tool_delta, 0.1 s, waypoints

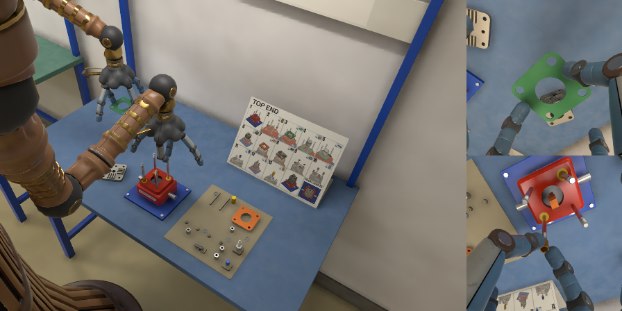R -154 903 910, 0 100 0, 18 0 98, 7, tips 0 -12 178, 121 0 175, 0 15 178, -121 0 175. L -371 902 1186, 0 100 0, -84 0 54, 66, tips 0 43 178, 116 0 177, 0 -42 178, -117 0 176. Base. Camera 1108, 6 69 72, 100 -9 0

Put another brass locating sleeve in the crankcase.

R501500512499500501493t500504498i500500500m500494496r500500500 L500500500500500500486t500489496i500500500m499517493r500500500 B500500500
